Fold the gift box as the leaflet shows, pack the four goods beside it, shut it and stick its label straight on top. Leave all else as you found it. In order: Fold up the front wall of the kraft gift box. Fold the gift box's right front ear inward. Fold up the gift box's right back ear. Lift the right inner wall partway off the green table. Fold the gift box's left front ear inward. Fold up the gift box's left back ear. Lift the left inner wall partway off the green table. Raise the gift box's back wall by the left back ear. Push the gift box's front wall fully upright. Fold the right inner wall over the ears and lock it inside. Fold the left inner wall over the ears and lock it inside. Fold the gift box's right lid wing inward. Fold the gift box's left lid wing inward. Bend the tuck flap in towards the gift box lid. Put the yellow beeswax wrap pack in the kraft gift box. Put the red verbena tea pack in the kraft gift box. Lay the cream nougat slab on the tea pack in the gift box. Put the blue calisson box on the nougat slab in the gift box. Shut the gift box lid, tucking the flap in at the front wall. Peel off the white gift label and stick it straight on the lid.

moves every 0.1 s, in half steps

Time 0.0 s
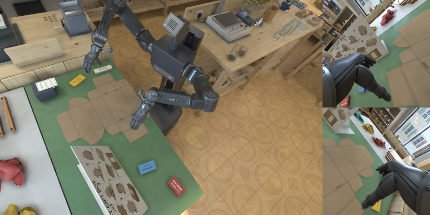C557 R427705438500600500439500421080t513490603i518589604m503590605r489590602l476588586e453650531 L501719358500600500561500579081t513510603i518411604m503410605r489410602l476412586e592669370

R502498502 L502498502
R502494502 L502494502
R502482502e500484498 L502482502e498484500
R502464500e500466496 L502466500e498468500
R502446500e500450496 L502446500e498452500
R502434502e500444498 L502434500e498444500
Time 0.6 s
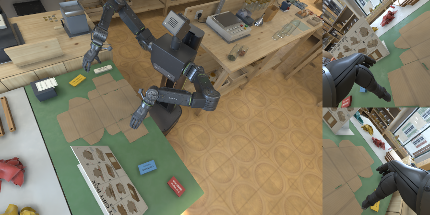C557 R427701438500600500439500421080t513490603i518589604m503590605r489590602l476588586e453646531 L501714358500600500561500579081t513510603i518411604m503410605r489410602l476412586e592665370

R502434502e500442498 L502434502e498442500
R502436502e500442498 L502436502e498442500
R502442500e500442496 L502442502e498444500
R502442500e500444496 L502444500e498446500
R504446500e498446496 L502446500e498448500
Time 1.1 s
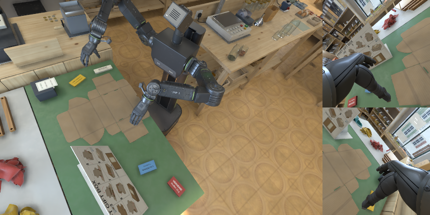C557 R427689438500600500439500421080t513490603i518589604m503590605r489590602l476588586e453635531 L501702359500600500561500579081t513510603i518411604m503410605r489410602l476412586e592653370

R504444502e498446498 L502446500e498446500
R502450502e498446498 L502450502e498448498
R502464502e496452496 L502464502e498456498
hold
hold
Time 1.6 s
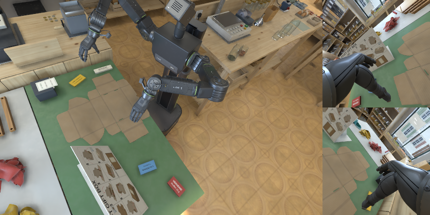C557 R427680438500600500439500421080t513490603i518589604m503590605r489590602l476588586e453625531 L501694359500600500561500579081t513510603i518411604m503410605r489410602l476412586e592644370

hold
hold
hold
B498501495
B491503482
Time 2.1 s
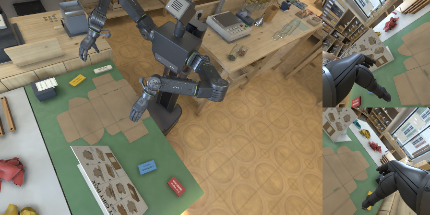C557 R427681440500600500438500421080t513490603i518589604m503590605r489590602l476588586e453625532 L500694359500600500562500578081t513510603i518411604m503410605r489410602l476412586e591644370

B483507464
B476510448
B472512440
B471513440
L502500498 B474511447
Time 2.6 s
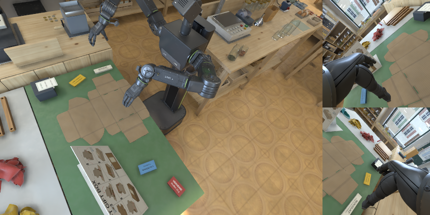C557 R434680474500600500424500435080t513490603i518589604m503590605r489590602l476588586e475625557 L490693381500600500576500565081t513510603i518411604m503410605r489410602l476412586e582643372

B481508459
B490504478
hold
hold
hold
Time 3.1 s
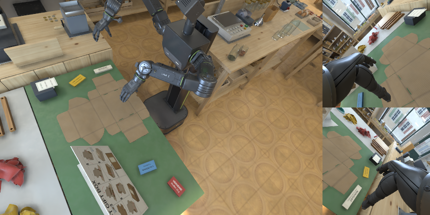C557 R436681482500600500420500440080t513490603i518589604m503590605r489590602l476588586e485625565 L487694386501600500580499560081t513510603i518411604m503410605r489410602l476412586e577644374

hold
hold
hold
R502498500
hold
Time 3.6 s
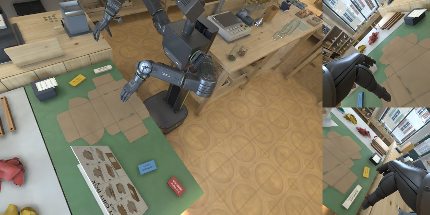C557 R437680483500600500420500440080t513490603i518589604m503590605r489590602l476588586e486625566 L487694386500600500580500560081t513510603i518411604m503410605r489410602l476412586e577643374

hold
hold
hold
Rt506503501i500503499m500501500
Rt531522501i501508497m500508499r500503499
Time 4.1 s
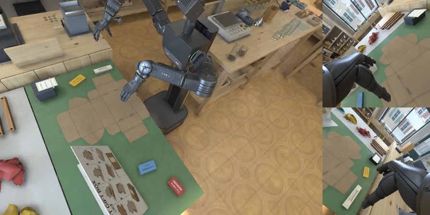C557 R437680483500600500420500440080t516491604i518590604m503590605r489590602l476588586e486625566 L487694386500600500580500560081t513510603i518411604m503410605r489410602l476412586e577643374

Rt549548489i503521488m500521494r499510496l498504498
Rt544570472i504527481m500528489r497524487l495508494
Rt512577460i504524481m500526486r496527483l492513488
Rt490556467i502514486m500519486l492513488
Ri501503497m500508493r498507493l495507493
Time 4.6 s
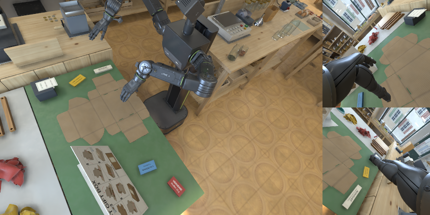C557 R437680483500600500420500440029t557580566i522619583m503624590r486619585l469600576e486625566 L487694386500600500580500560081t513510603i518411604m503410605r489410602l476412586e577643374

Rt490509496i501500500m501501499r500501499
Rt495498505i501493507m501478514r501489509l499498501
Rt492491511i502484513m501431511r503449516l502478512
Rt485486514i501476516m501412477r505417493l509443506
Rt479485510i501482511m500432454r505426458l513433479
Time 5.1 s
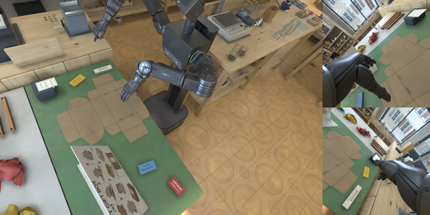C557 R437680483500600500420500440000t541574577i524600598m504545590r490553595l474563588e486625566 L487694386500600500580500560081t513510603i518411604m503410605r489410602l476412586e577643374

Rt483491505r503460451l511453460
Rt491494502i500495502m500496480r501491468l506483465
Rt498497500m500500494l503500483
Rt500498501m500501495r500501495l501501495
Lt506497501i500497499m500499500
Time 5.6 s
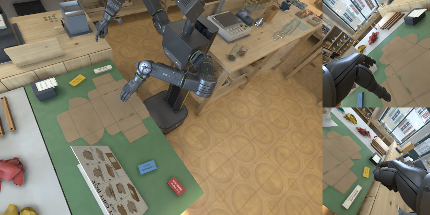C557 R437680483500600500420500440000t528566579i524592602m504534555r492531551l482531547e486625566 L487694386500600500580500560081t513510603i518411604m503410605r489410602l476412586e577643374

Rt500499500 Lt531478501i501492497m500492499r500497499
Rr500500499 Lt549452489i503479488m500478494r499490496l498496498
Lt544430472i504473481m500472489r497476487l494491493
Lt512423460i504476481m500474486r496474483l492488490
Lt490444467i502486486m500481486r497481486l492489489
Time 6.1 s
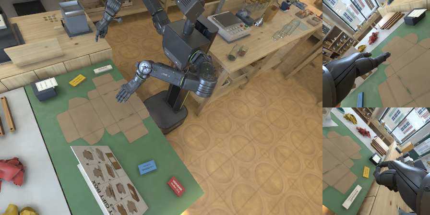C557 R437680483500600500420500440000t528566579i524592602m504534553r492532549l482531546e486625566 L487694386500600500580500560039t566433573i522382585m503380594r486385589l471404580e577643374

Lt482469482i501497497m500492493r498493494
Lt490491496i501500500m500499499
Lt494501505i501508507m500521513r500510508l499500499
Lt492509511i502516513m501568512r503549516l502520511
Lt485514514i501523516m501588478r506582493l510556504
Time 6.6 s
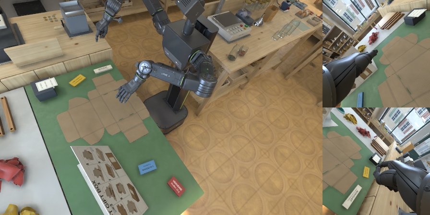C557 R437680483500600500420500440000t528566579i524592602m504534553r492532549l482531546e486625566 L487694386500600500580500560012t548418569i523388590m503398603r486395595l468404579e577643374

Lt480514511i501517511m501568455r506574460l514566477
Lt484509505i500511506m501530456r504541449l510547459
Lt491506501i500506502m500505479l506517466
Lt497503500i500503501m500500494l503500484
Lt500503500m500500495r500500496l501499495
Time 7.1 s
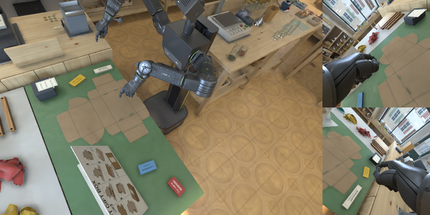C557 R437680483500600500420500440000t528566579i524592602m504534553r492532549l482531546e486625566 L487694386500600500580500560000t528433579i524408602m504466557r492468551l482469548e577643374

R502500502 Lt500502502l500499497
R498500512498502500500 Lt500502501m500500497
R495504526498506500500
R489510546496510498500e511518532
R485518564492516496500e515528546
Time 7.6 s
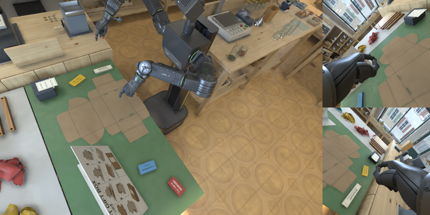C557 R435681487501600498418500442000t528566579i524592602m504534553r492532549l482531546e486627568 L487694386500600500580500560000t528435580i524407602m504466554r492469549l481468546e577644374

R484528578490518494500e519542560
R488542584486520492500e519558568
R496560580484518488500e518576572
R507576568482514484500e511592570
R523592544480508482500e503610562
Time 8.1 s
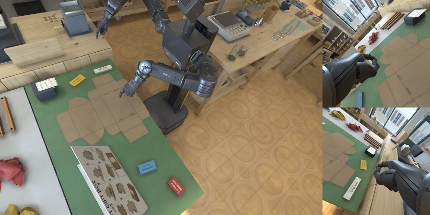C557 R434691502507599487412500452000t528566579i524592602m504534553r492532549l482531546e490639582 L487694387500600500580500560000t528435580i524407602m504466554r492469549l481468546e577644374

R538604513478500478500e493622550
R555610475477492476500e479632532
R573608436477480476500e462638511
R592598402480470478500e444632485
R609584376484460484500
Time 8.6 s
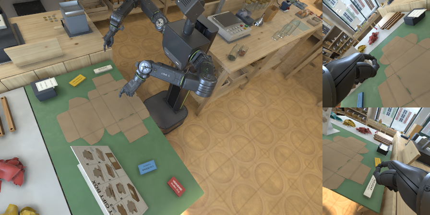C557 R446712494524593473417505444000t528566579i524592602m504534553r492532549l482531546e487663588 L487694387500600500580500560000t528435580i524407602m504466554r492469549l481468546e577643374

R623568363488452488500e423602440
R635552363492446494500e420582424
R639540373496442500500e420552412
R638530389500440506500e422522402
R630524411506442512500e426492402
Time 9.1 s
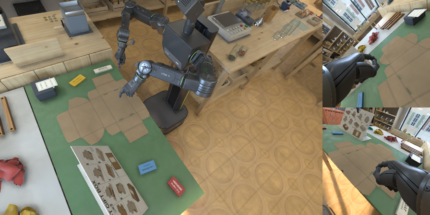C557 R471722469534592481443504418000t528566579i524592602m504534553r492532549l482531546e472678574 L487694386500600500580500560000t528435580i524407602m504466554r492469549l481468546e577643374

R617522435510444516500e436474405
R599522458512450520500e448464411
R582520476512458520500e458458423
R562520491512466520500e471456437 Le498500500
R546516499512472516500e479458446
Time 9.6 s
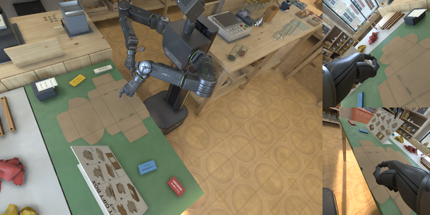C557 R488726462526597498470506405000t528566579i524592602m504534553r492532549l482531546e462672558 L487694386500600500580500560000t528435580i524407602m504466554r492469549l481468546e577643374

R532512503510480514500e485468462
R520508504506486508500e491476476
hold
hold
hold
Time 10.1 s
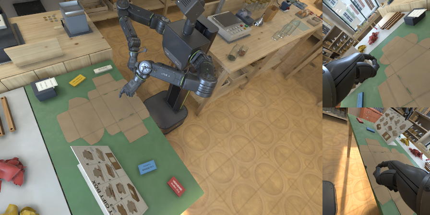C557 R491728462521598503477508403000t528566579i524592602m504534553r492532549l482531546e460668553 L487694386500600500580500560000t528435580i524407602m504466554r492469549l481468546e578643374

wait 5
R504498502
hold
R504498500500500502500
R502498500
hold
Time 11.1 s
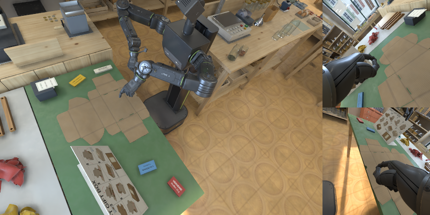C557 R492728463521598503477508403000t528566579i524592602m504534553r492532549l482531546e460668553 L487694386500600500580500560000t528435580i524407602m504466554r492469549l481468546e577643374

hold
R508526494 L496510504500508498500
R512556486 L490524506500516494500
R520590478 L482542508502528490500
R521606472 L478556510502536486500
R523602473500500500500 L474564513502542484500
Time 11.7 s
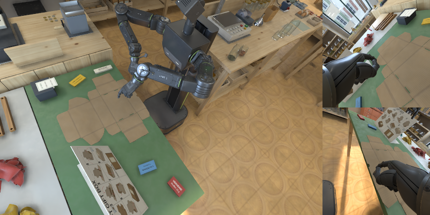C557 R493739460521598504477508403000t528566579i524592602m504534553r492532549l482531546e458674546 L485699387505600500586496551000t528435580i524407602m504466554r492469549l481468546e575646374

R522586478 L472568515502546484500
R516556486 L472570515502546484500
L472572515502546484500
L470572515502546484500e448538511
L470572515502546484500
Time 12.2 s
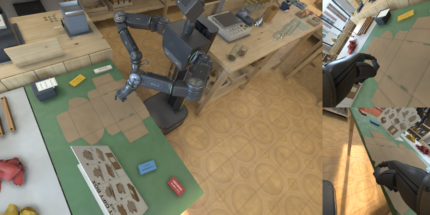C557 R496750456521598504477509403000t528566579i524592602m504534553r492532549l482531546e457681541 L479713390517599498596484522000t528435580i524407602m504466554r492469549l481468546e566654374

L470572517502546484500
L470570517502546484500
L470570517502546484500
L472570517502546484500
L472570515502548484500
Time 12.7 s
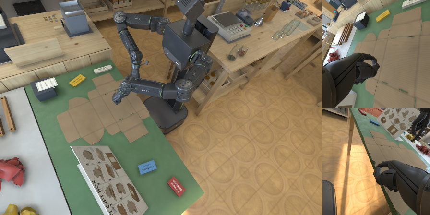C557 R496750456521598503477508403000t528566579i524592602m504534553r492532549l482531546e457682540 L474726392526596493596474494000t528435580i524407602m504466554r492469549l481468546e556663378

L472570515502546484500
L472568515502546486500
L476564515500542486500
L480554512500534488500
L486540510500526492500
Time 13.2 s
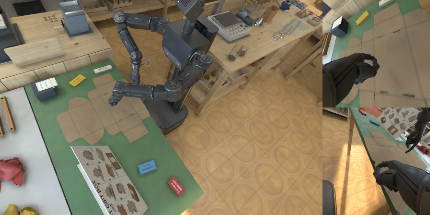C557 R496750456521598503477508403000t528566579i524592602m504534553r492532549l482531546e457682540 L468740395534593485586463464000t528435580i524407602m504466554r492469549l481468546e545674386

L492524508500516496500
hold
hold
L502500500500502500500
hold
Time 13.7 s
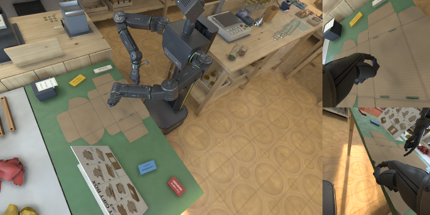C557 R496750457521598503477508403000t528566579i524592602m504534553r492532549l482531546e457682541 L467743396535592482582461458000t528435580i524407602m504466554r492469549l481468546e542676388

hold
hold
R502508502 L502516500e490504508
R500516502 L502534500
R500522500 L502546500
R500524500e500508492 L504548500
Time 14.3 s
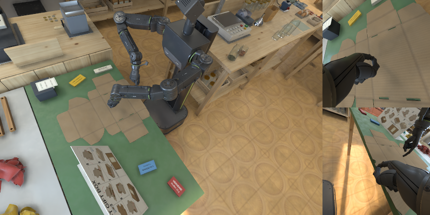C557 R496752457521598503477508403000t528566579i524592602m504534553r492532549l482531546e457683541 L467747396535592482582461458000t528435580i524407602m504466554r492469549l481468546e541678389

R502518500 L506542500
L508534498
L508528498
L510526498
L510526498
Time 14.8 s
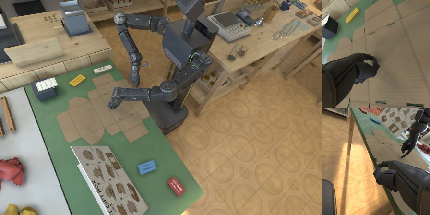C557 R496754457521598503477508403000t528566579i524592602m504534553r492532549l482531546e457683540 L467752396533593483583463458000t528435580i524408602m504466554r492469549l481468546e541681389

L508526498
hold
hold
Li501500500
hold
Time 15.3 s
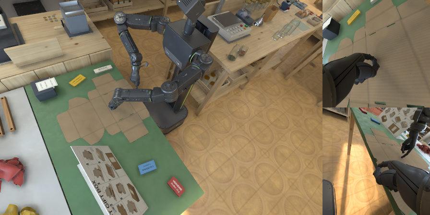C557 R496754457521598503477508403000t528566579i524592602m504534553r492532549l482531546e457683539 L467753396530594485584466457000t528435580i524408602m504466554r492469549l481468546e542682389

hold
hold
R498500498
hold
hold
R498500498 Li501499500
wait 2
R498512498 Li501498500
R498524498
R496528496
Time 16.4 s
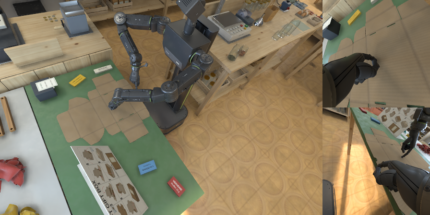C557 R496755457521598503477508403000t528566579i524592602m504534553r492532549l482531546e457684539 L467753395530594485584466457000t528435580i524408602m504466554r492469549l481468546e542682389

R494522496
R490514492 Li501497499
R486506490
R482502486 L508524500
R480502486498500502500 L510524502
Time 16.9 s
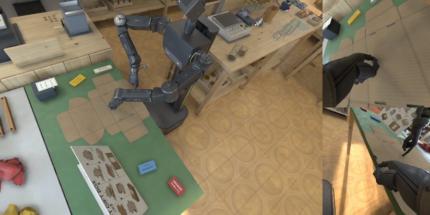C557 R494758455521598503477508403000t528566579i524592602m504534553r492532549l482531546e457685538 L467753395530594485584466457000t528435580i524408603m504466554r492469549l481468546e543682389

R486506490492500512500 L512524502i501498499
R490510494485500524500 L512524504
R494512498477502535500 Li502498499
R496510498473502539500i498506498 L510522504i503498498
R496508498471502541500i496508498e519552526
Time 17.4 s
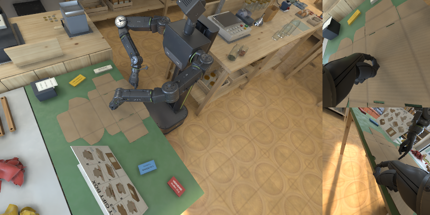C557 R492760454509599495477497403000t528566579i527587603m504534553r492532549l482531546e459691541 L468753396530594484584466457000t528435580i522406602m504466554r492469549l481468546e543682388

R496504498471502541500e518548522 Li504500499
R496500498471502541500i495508498
R496496498471504541500i494509497 Li505500500
R494490496479504530500i493509497
R492484496i493510497 Li506501500
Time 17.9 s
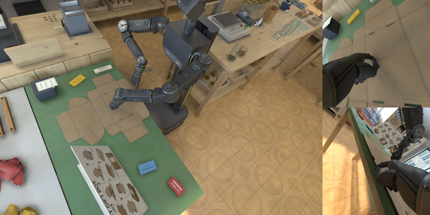C557 R492760454481595476482472406000t528566579i527586604m504534553r492532549l482531546e463700545 L468753396531594484584466458000t528435580i522405600m504466554r492469549l481468546e543682388

R490476494i493511496 Li506502501
R486470492i494511496
R480462486i494512495 Li506503502
R474456483i493513495e486468494 Li507503502
R465454477504504494500i493514494 Li507504502
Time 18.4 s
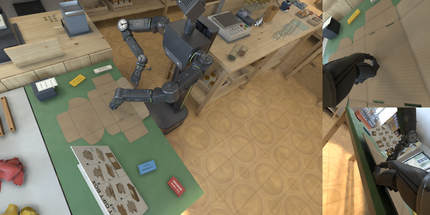C557 R491755453478594473483469406000t528566579i526586604m504534553r492532549l482531546e462697545 L468753396531594484584466458000t528435580i522405600m504466554r492469549l481468546e543682388

R459456473510504486500i493515494 Li507506502
R455460469516504478500i493514493 L504522502i507507502
R453462469517504474500i495510494 L504522502i507507502
R451466467517502476500i495508495 L506522500i507507502
R447470463514502478500i495505497 L506522500
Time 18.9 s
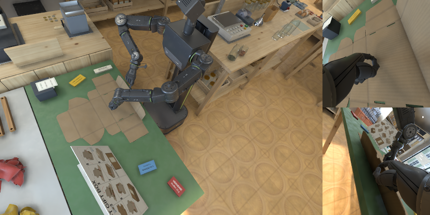C557 R483747448489598482480480404000t528566579i521600598m504534553r492532549l482531546e458687542 L467753395530594484584466458000t528435580i524407601m504466554r492469549l481468546e543682388

R445474461510502484500i496503499 L506522500i506506502
R443478459506502490500i497501500e489458470 L506522500i505506502
R441488459504502494500i497501500
R443500461i498503498
R449510465i499502499
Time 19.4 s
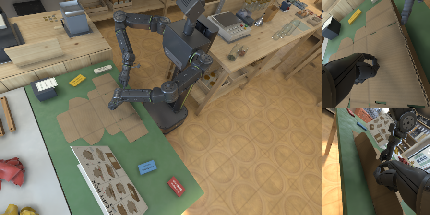C557 R473744441497599487479486403000t528566579i520597600m504534553r492532549l482531546e456680537 L467753395530594484584466458000t528435580i526409602m504466554r492469549l481468546e542682389

R453518469i500502499 Li503505502
R459522473i500501499
R463524477i501501499 Li503504502
R474518483i501501499 Li502504501
R486510490i501502499 Li502503501
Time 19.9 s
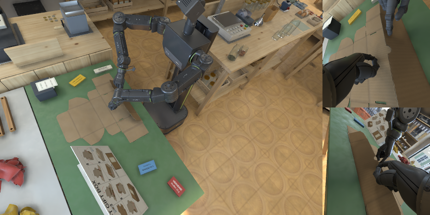C557 R466747436497599487479486403000t528566579i524593601m504534553r492532549l482531546e456680532 L467753395530594484584466458000t528435580i526409603m504466554r492469549l481468546e543682389

R506494506i500502500
R526482517i499502500 Li502503501
R545474531
R559472539500502500500i499502499e503492532
R565484545498502504500
